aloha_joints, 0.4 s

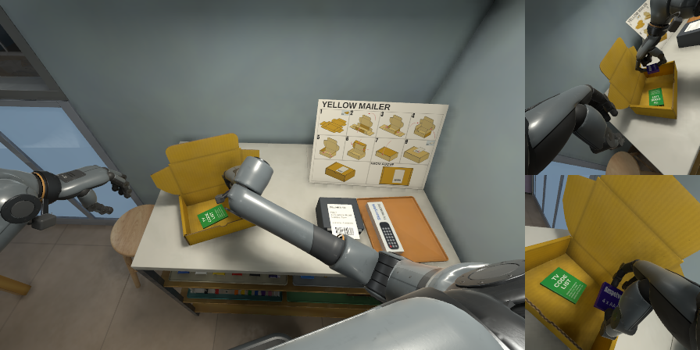R joints 15 20 -39 105 3 -73 38, 549 -67 98, 0 0 -100, 98 18 0, 25, tips 17 18 109, 26 73 109, 6 45 64, -14 43 56. L joints 9 61 -13 124 69 -59 -6, 529 230 220, 7 -8 -99, -72 69 -11, 34, tips 17 -22 124, 26 -72 125, 6 -72 125, -15 -72 121. Torso joints 792. Base. Head -17 50. Camera 124 -22 692, 61 -19 -77, -29 -96 0
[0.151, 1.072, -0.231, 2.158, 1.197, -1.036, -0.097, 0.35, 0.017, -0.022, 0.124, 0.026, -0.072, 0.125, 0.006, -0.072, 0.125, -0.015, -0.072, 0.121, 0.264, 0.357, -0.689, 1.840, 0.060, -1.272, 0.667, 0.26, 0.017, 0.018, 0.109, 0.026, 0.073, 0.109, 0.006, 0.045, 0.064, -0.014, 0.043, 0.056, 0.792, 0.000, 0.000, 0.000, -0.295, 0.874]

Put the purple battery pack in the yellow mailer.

[0.150, 1.071, -0.231, 2.156, 1.198, -1.034, -0.100, 0.35, 0.017, -0.021, 0.124, 0.026, -0.072, 0.125, 0.006, -0.072, 0.125, -0.015, -0.072, 0.121, 0.253, 0.331, -0.751, 1.661, 0.010, -1.094, 0.703, 0.10, 0.019, 0.026, 0.106, 0.026, 0.068, 0.108, 0.006, 0.045, 0.064, -0.013, 0.043, 0.056, 0.793, 0.000, 0.000, 0.000, -0.294, 0.873]
